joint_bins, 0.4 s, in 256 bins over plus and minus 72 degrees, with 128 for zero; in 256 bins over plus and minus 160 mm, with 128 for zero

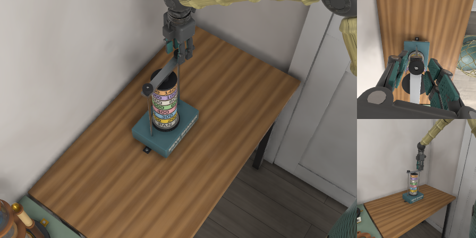R joints 151 7 -17 98 2 -52 101, 726 -436 352, 0 -1 -100, -85 52 -1, 44. Torso joints 608. Camera 444 425 1458, 16 -49 -86, -95 -32 0

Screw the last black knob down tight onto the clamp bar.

131 143 142 128 101 127 73 99 129
